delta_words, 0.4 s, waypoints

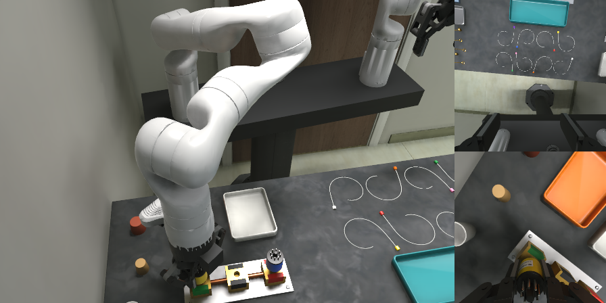R -69 620 312, 0 100 0, 68 0 74, 30. L 415 371 657, 0 100 0, -97 0 -25, 85. Camera 691, -2 71 71, 100 2 0

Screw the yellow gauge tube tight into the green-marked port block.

R right 1 cw 25 close 30 L right 0
